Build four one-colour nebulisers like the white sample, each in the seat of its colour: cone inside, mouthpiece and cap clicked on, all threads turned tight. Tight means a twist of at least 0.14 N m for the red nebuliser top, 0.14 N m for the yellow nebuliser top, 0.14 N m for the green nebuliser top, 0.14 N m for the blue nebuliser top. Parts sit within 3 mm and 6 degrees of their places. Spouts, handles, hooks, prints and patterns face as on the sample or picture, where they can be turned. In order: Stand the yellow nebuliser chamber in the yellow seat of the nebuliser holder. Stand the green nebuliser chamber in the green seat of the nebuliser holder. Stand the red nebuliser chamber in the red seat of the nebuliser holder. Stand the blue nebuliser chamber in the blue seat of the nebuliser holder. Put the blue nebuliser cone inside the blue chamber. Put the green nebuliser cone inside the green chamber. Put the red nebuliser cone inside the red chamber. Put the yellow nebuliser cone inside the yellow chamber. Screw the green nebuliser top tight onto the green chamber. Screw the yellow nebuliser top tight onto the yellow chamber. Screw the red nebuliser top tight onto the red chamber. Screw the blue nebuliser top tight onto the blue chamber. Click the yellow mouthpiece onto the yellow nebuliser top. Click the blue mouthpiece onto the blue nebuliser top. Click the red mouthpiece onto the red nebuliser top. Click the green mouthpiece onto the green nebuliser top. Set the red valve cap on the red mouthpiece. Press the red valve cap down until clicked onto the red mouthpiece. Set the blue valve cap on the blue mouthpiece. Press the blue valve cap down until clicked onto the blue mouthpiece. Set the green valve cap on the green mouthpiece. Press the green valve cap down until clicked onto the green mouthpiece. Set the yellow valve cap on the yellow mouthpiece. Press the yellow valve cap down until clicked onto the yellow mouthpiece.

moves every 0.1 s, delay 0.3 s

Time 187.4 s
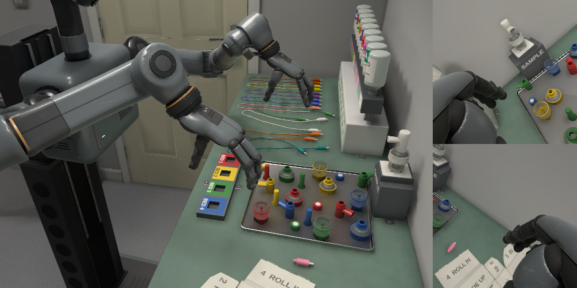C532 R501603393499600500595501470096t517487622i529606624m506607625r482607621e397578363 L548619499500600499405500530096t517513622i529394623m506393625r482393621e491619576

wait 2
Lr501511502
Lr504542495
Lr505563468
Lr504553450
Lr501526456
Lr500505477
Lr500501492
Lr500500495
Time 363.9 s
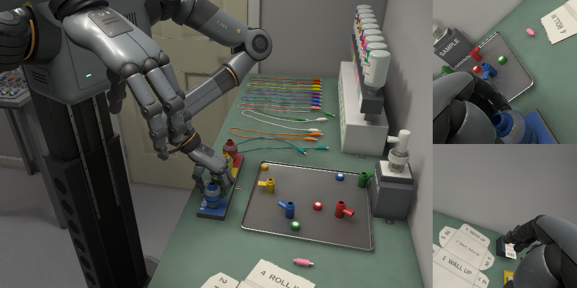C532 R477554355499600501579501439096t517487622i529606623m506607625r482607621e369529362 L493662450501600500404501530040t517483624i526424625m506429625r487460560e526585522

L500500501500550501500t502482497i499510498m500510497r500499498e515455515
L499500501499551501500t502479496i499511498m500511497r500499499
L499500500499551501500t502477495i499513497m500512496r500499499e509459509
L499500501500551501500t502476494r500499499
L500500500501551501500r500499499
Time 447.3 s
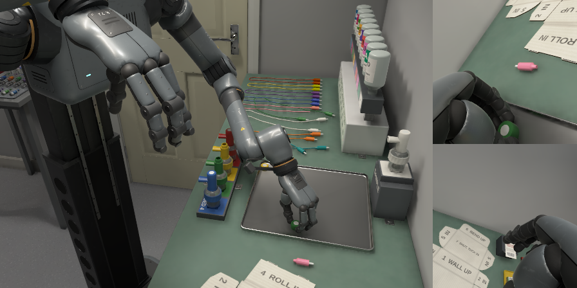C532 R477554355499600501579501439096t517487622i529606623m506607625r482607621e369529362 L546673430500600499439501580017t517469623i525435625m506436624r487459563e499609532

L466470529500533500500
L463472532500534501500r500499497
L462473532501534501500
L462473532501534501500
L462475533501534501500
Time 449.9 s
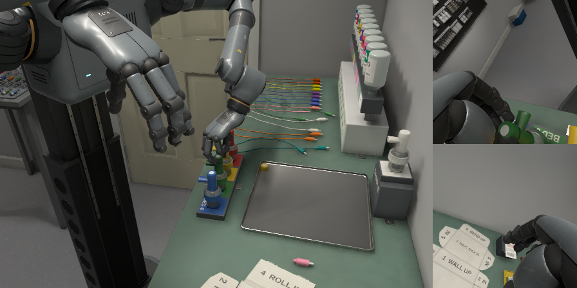C532 R477554355499600501579501439096t517487622i529606623m506607625r482607621e369529362 L497647469501600496579502561017t517470623i525436624m506436625r486458556e516560563

hold
hold
hold
Lm500506498
Lt500494499i500503499m500503499
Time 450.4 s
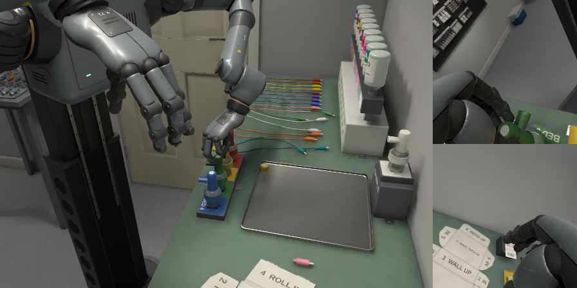C532 R477554355499600501579501439096t517487622i529606623m506607625r482607621e369529362 L497647469501600496579502561017t517470623i525436624m506436624r486458556e516560563

Lt500501500i500499500m500499500
L500500500
Lt500501500i500498500m500498500
Lt500502500i500498500m500498500
Lt500503500i500497500m500497500
Lt500506500i500495500m500495500r500501504
Lt500504500i500497500m500496500r500501505
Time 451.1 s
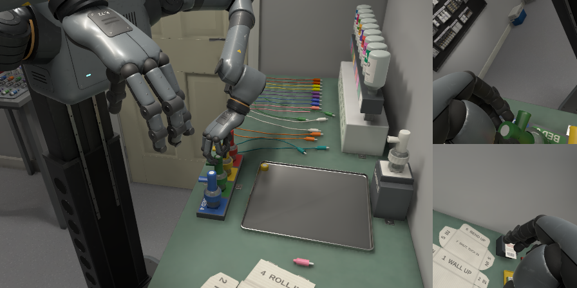C532 R477554355499600501579501439096t517487622i529606623m506607625r482607621e369529362 L497647469501600496579502561022t517472624i525433624m506434624r486458556e516560563

Li500498500r500500506
Lr500501506
L500499500r500501505
L500498500
L500495500
L500491500r500500501
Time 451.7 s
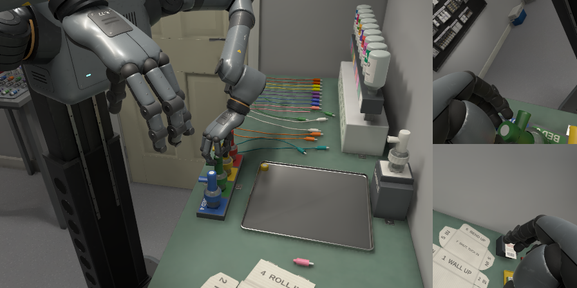C532 R477554355499600501579501439096t517487622i529606624m506607625r482607621e369529362 L497647469501600496579502561031t517477624i526429624m506429625r487459564e516560563

L500490500
L500493500
L500495499501500501500
L501496496503501500500
L501498496503501500500
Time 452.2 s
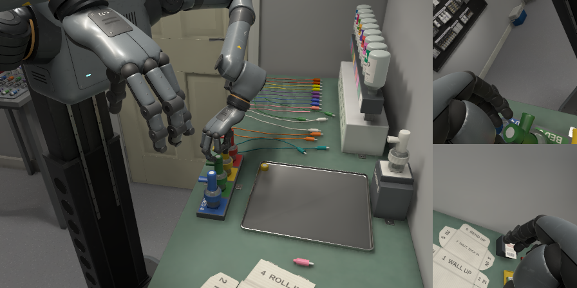C532 R477554355499600501579501439096t517487622i529606623m506607625r482607621e369529362 L497643469501600496579502561031t517477624i526429624m506429625r487459567e516557564

L501500498502500500500
hold
hold
hold
hold
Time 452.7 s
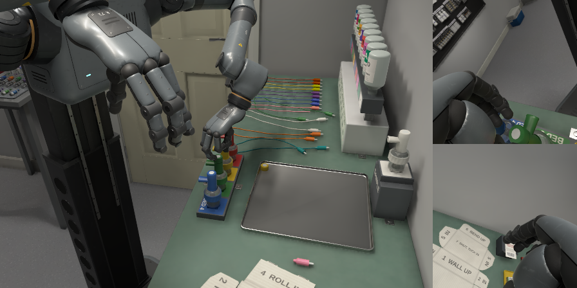C532 R477554355499600501579501439096t517487622i529606624m506607625r482607621e369529362 L498642468501600499580500560031t517477624i526429624m506429625r487459567e517559562

Lt500496500i500503500m500503500
Lt500495500i500504500m500505500
Lt500495500i500504500m500505500
Lt500496500i500504500m500505500
Lt500496500i500504500m500505500
Lt500496500i500504500m500505500
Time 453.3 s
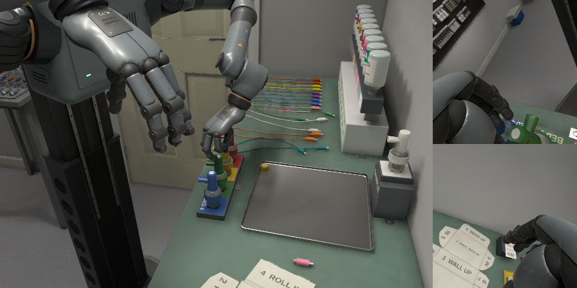C532 R477554355499600501579501439096t517487622i529606623m506607625r482607621e369529362 L498642468501600499580500560026t517474624i525431625m506432625r487459567e517559562

Lt500496500i500505500m500505500
Lt500496500i500505500m500505500
Lt500495500i500505500m500505500
Lt500495500i500505500m500505500
Lt500495500i500505500m500505500
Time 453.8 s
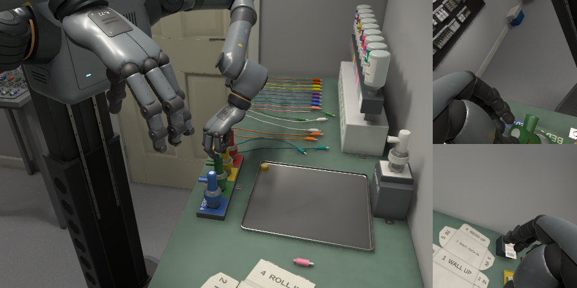C532 R477554355499600501579501439096t517487622i529606623m506607625r482607621e369529362 L497642468501600499580500560013t517468624i525437625m506439625r487459567e517559562

Lt499495500i500505500m500505500
Lt499495500i500505500
L499503500t500497499i500502499m500502499
L499506500t501492497i500505498m500505498r500500498
L499507500t502486495i499507497m500507497r500500497
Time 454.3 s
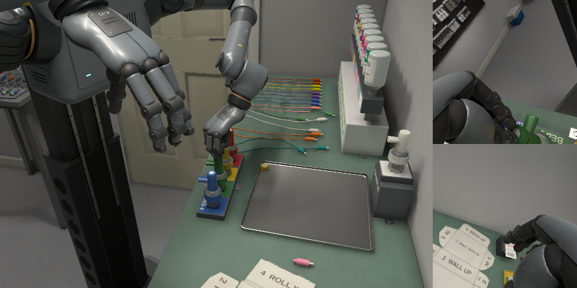C532 R477554355499600501579501439096t517487622i529606623m506607625r482607621e369529362 L498642468501600499580500560000t517461624i524446625m506447625r487459567e517559562

L500507501t502484494i499508497m500507496
L500509501r500500497
L500511502m500506497r500500497
L501512502500500501500
L500513502r500500497
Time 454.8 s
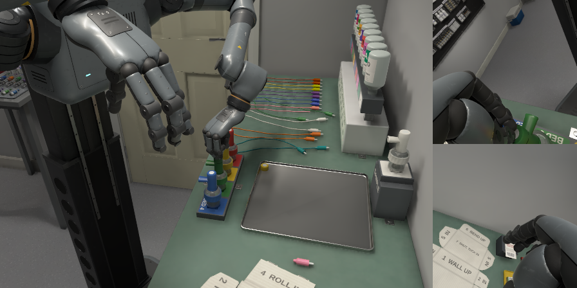C532 R476554355500600501579501439096t517487622i529606623m506607625r482607621e369529362 L497643468501600499580500560000t516457623i524448624m506450624r487459564e517560562

L500514502
Lr500499497
Lr500499497
hold
hold
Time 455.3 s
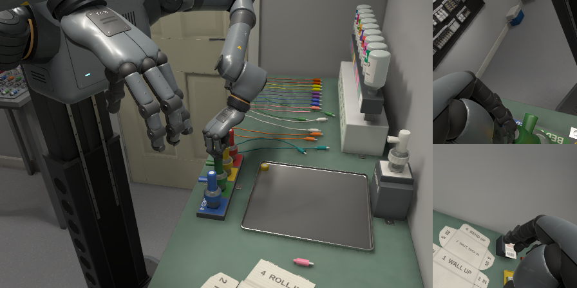C532 R476554355500600501579501439096t517487622i529606624m506607625r482607621e368529362 L497643468501600499580500560000t516457623i524448624m506450624r487459560e517560562

L500507501t502487495m500505497r500499499
L500501500t502496498i500500499m500498499r500500502
L500496500t501510501i501489501m500487501r500501505
L501493501t501519501i502483501m500481501r500501507
L509491508500494500500t500519501i501484501m500483501r500500507
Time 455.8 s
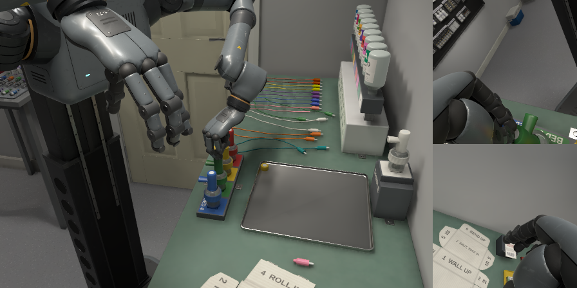C532 R476555355499600501579501439096t517487622i529606623m506607625r482607621e368529362 L497643468500600499580500560000t516457623i524447624m506450624r487458557e517560562

L520491515500487500500r500501505
L531497524500481500500r500501503
L540505529500477500500
L543512531500476500500
L542517530500475500500
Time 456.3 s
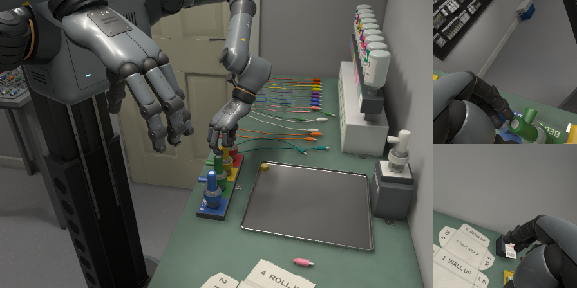C532 R476554355500600501579501439096t517487622i529606623m506607625r482607621e368529362 L505640474500600499568500573029t517476623i526430625m506430625r487460566e514548567

L539524528500475499500
L535530526500476499500
L528537522500476500500
L523542518500476500500
L514538511500481499500
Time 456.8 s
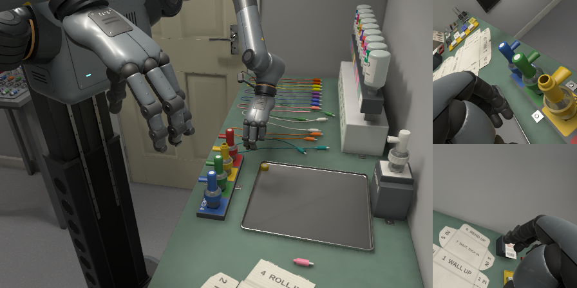C532 R477554355499600501579501439096t517487622i529606624m506607625r482607621e369529362 L526651490501600499527501596030t517477623i526429625m506430625r487460566e509539570

L505529504500486499500
L500515500
L498504499500498500500
hold
hold
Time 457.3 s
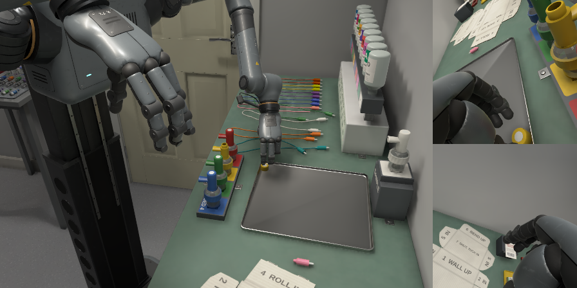C532 R477554355499600501579501439096t517487622i529606623m506607625r482607621e369529362 L533668496500600499496501600030t517477623i526429625m506430625r487460566e509551571

L500507499
L500513499
L499513500
L500508500
L500504500
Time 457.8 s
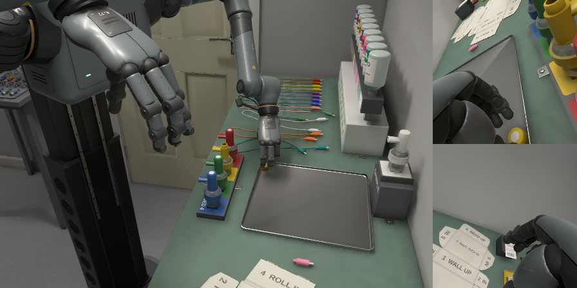C532 R477554355499600501579501439096t517487622i529606623m506607625r482607621e369529362 L533670496500600499496501600030t517477623i526429625m506430625r487460566e509552571

hold
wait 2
Lt500495500i499506500m500505500
hold
Li499507499m500505500
Lt500496500i499507499m500505500
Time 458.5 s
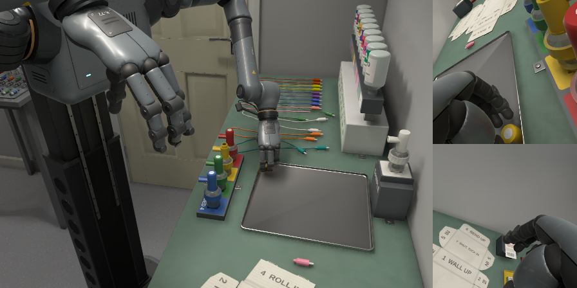C532 R477554355499600501579501439096t517487622i529606623m506607625r482607621e369529362 L533673496501600499496501600030t517477623i526429625m506430625r487460566e509556571

Li499506500m500505500
Lt500499500i500502500m500505500
Lm500501500
Lt501495499i500502499m500501499
Lt501490498i500504499m500503498r500500497
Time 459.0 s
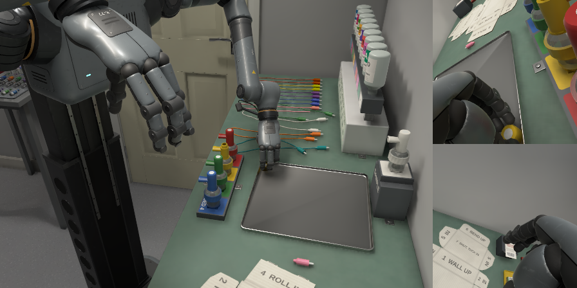C532 R477554355499600501579501439096t517487622i529606623m506607625r482607621e369529362 L533673496501600499496501600017t517472624i525438625m506437625r487460566e509556571

Lt501492498m500503498
L500500499t501492498m500504499r500500497
L501500498t501494499m500503499r500500497
L502500497r500500497
L503501496i500504499r500500497
L503501496
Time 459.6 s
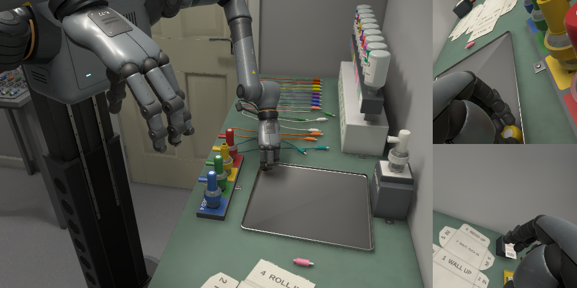C532 R477554355499600501579501439096t517487622i529606623m506607625r482607621e369529362 L533673495501600499496501600014t517470623i525439625m506439624r487460563e509556571

L503500497r500499499
Lt500493498
hold
Lr500499500
hold
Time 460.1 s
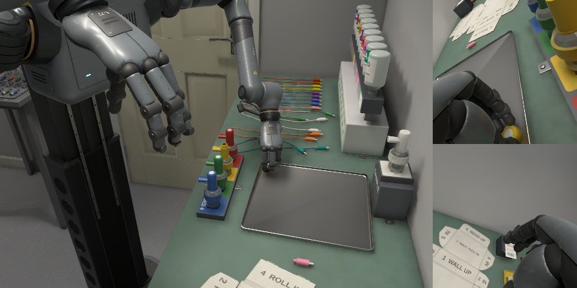C532 R477554355499600501579501439096t517487622i529606623m506607625r482607621e369529362 L534673494501600499496501600015t517470624i525439625m506439624r487460560e509557570

hold
Lt500497499i500502499m500501499
Lt500501500i500501500m500501500
Li500499500m500499500
Lt500501500i500498500m500498500
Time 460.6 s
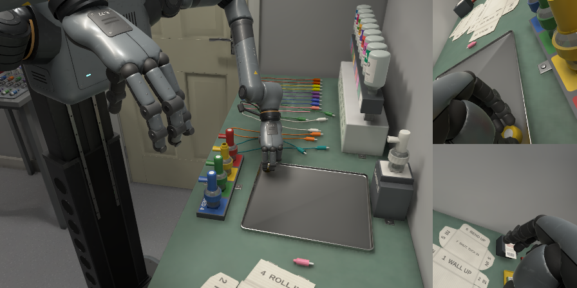C532 R477554355499600501579501439096t517487622i529606623m506607625r482607621e369529362 L535673494501600499496501600014t516470623i525439625m506439624r487458560e509557570

Lt500502500i500497500m500497500
Lt500503500i500497500m500497500
Lt501506500i501492500m500493500r500501503
Lt501504500r500501505
Lr500501505
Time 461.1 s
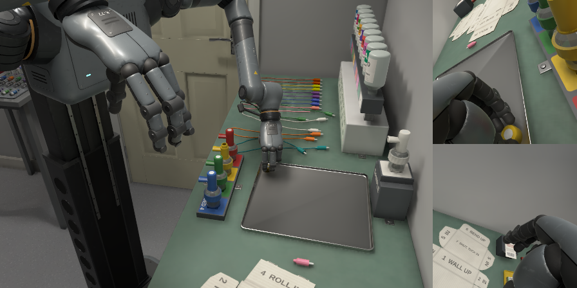C532 R477554355499600501579501439096t517487622i529606623m506607625r482607621e369529362 L534673494501600499496501600020t516473623i525437625m506436624r487458560e509557570

Lr500501504
L500501500r500500502
L501503500
L501504500r500500501
L501504500
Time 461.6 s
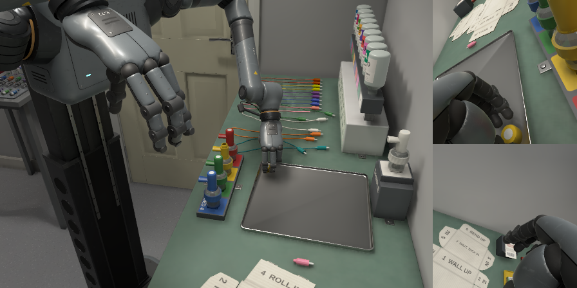C532 R477554355499600501579501439096t517487622i529606623m506607625r482607621e369529362 L535673494501600499496501600031t517477623i526429625m506430624r487460566e509557570

hold
hold
hold
Lt500495500i499505500m500504500
hold
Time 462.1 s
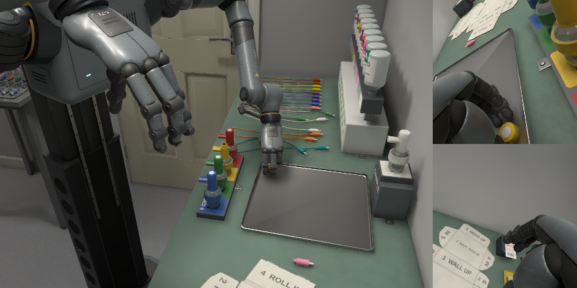C532 R477554355499600501579501439096t517487622i529606623m506607625r482607621e369529362 L535675494501600499496501600031t517477623i526429625m506430624r487460567e510559570

Li499505500m500504500
Lt500496500i499506500m500505500
Lt500496500i499506500
Lt500501500i500501500m500505500
Lt500498499i500503499m500501500
Lt501492498i500505498m500502499r500500499
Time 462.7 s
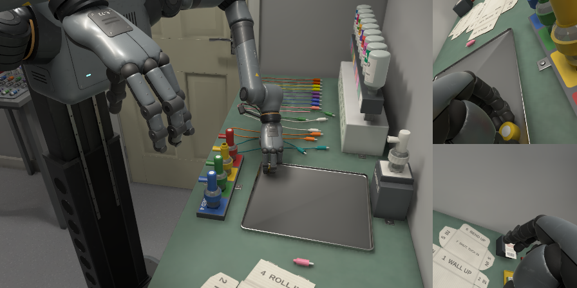C532 R477554355499600501579501439096t517487622i529606623m506607625r482607621e369529362 L535675494501600499496501600020t517473624i525436625m506436625r487460567e510559570

Lt501486497i499507498m500503498r500500497
Lt501489498i500505499
L500499500i500505499r500500497
L500497500i499506499r500500497
L500491500500503499500i499507498r500500497
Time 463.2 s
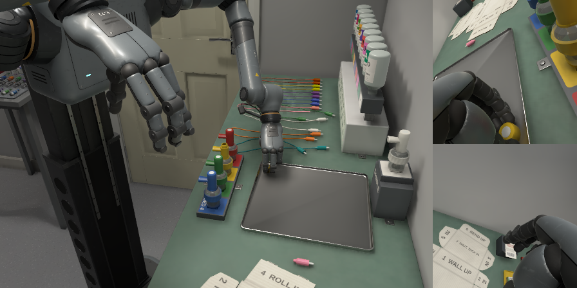C532 R477554355499600501579501439096t517487622i529606623m506607625r482607621e369529362 L535675494501600499496501600018t517471623i525437625m506437624r487460564e510559570

L499484500500509499500e505484497
L497479500500513500500r500500497e503485498
L488471497500520501500t501488497m500504499
L477464495500527501500t501487496m500505498r500499497
L471461494500531501500i499507498
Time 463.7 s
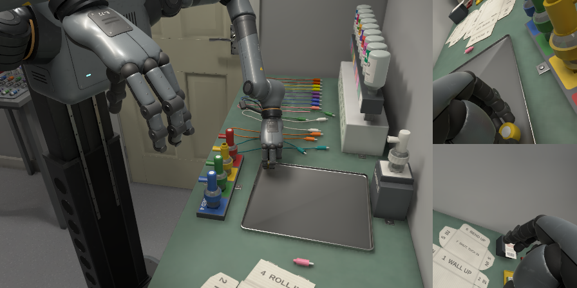C532 R477554355499600501579501439096t517487622i529606624m506607625r482607621e369529362 L535668494502600499507501600018t517472624i525437625m506437624r487460561e511553570

L467462495500532501500
L466464494500532501500r500499499
L465466493500532501500
L461471493500532500500
L459479494501531500500
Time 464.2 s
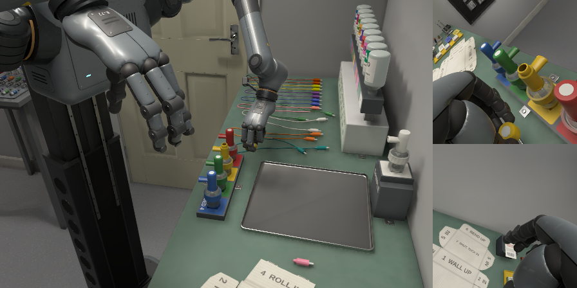C532 R477554355499600501579501439096t517487622i529606624m506607625r482607621e369529362 L521650491501600498554501584017t516471623i525437625m506437624r487459558e510543570

L468494495501526501500
L482510496500519501500
L493512498500511500500
L499506500
hold
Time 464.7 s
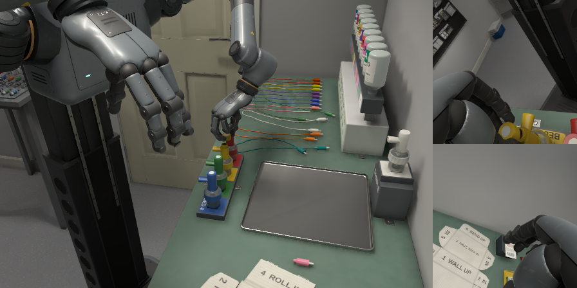C532 R476554355500600501579501439096t517487622i529606623m506607625r482607621e369529362 L502642487500600499591500542017t516471623i525437625m506437624r487458557e512546568

L499500500
hold
L500501500500500501500
L501502501500500502500
L501504501499500502500
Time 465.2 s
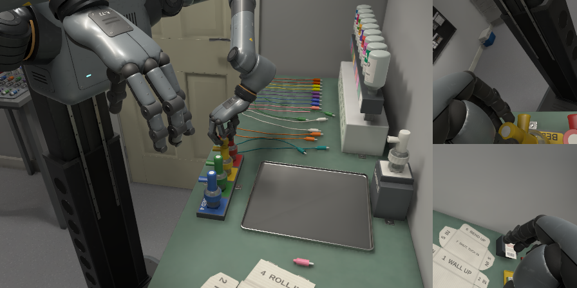C532 R477554355499600501579501439096t517487622i529606623m506607625r482607621e369529362 L501643487501600499592500538017t516471623i525437625m506437624r487458557e513549568

L500505501
L499506501
L499505500
L499504500
L500503500
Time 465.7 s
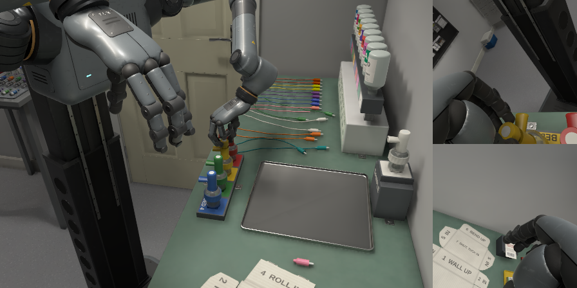C532 R477554355499600501579501439096t517487622i529606623m506607625r482607621e369529362 L502645487498600498592502538017t516471623i525437625m506437624r487458557e513551568

Lt502488497i499508497r500499499
hold
hold
Lt501492498i500505499m500503499
L500500500t500498500i500501500m500501500
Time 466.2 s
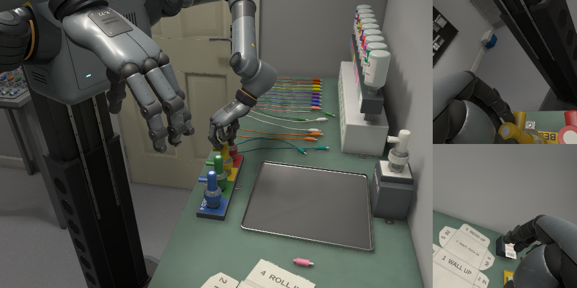C532 R477554355499600501579501439096t517487622i529606623m506607625r482607621e369529362 L502647487498600498592502538017t517471623i525437625m506437624r486457556e513552568

Lt500501500i500499500m500499500
Lt500501500i500499500m500498500
Lt500502500i500498500m500498500
L500500500t500502500i500498500m500497500
Lt500505500i501493500m500495500r500501503
Lt500504500i501494500m500495500r500502506
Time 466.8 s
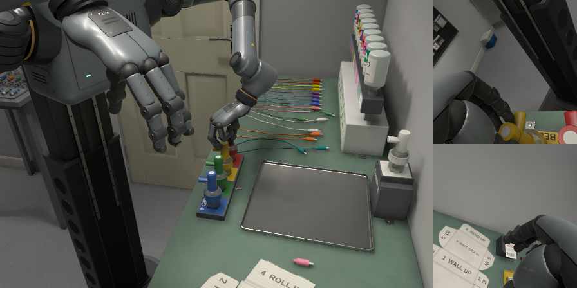C532 R477554355499600501579501439096t517487622i529606623m506607625r482607621e369529362 L502647487498600498592502538022t516474623i525435625m506435624r486457556e513552568

Lt500502500i500496500r500503507
Lr500502506
Lm500499500r500500505
L500499500
L500497500
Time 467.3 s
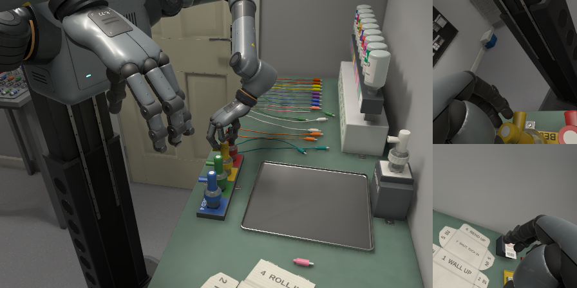C532 R477554355499600501579501439096t517487622i529606623m506607625r482607621e369529362 L502647487498600498592502538031t516477623i526429625m506430624r487460562e513552568

L500492500r500500501
L500490500
L500491500
L500494500
L500496498501500499500
